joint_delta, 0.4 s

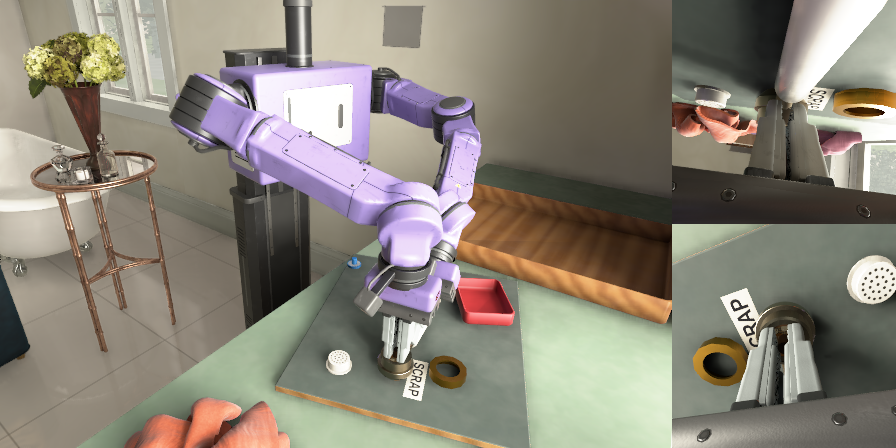R joints 106 27 51 63 -37 -84 -64, 627 -240 58, 0 0 -100, -91 -41 0, 10. L joints 87 -3 71 56 -57 -29 -15, 608 -196 49, 29 -70 -65, 93 38 0, 7. Torso joints 688. Base. Camera 957 -625 497, -70 57 -43, 63 78 1

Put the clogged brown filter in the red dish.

R496500519485503475504491 L480482501465509477486501 T499 B500500500
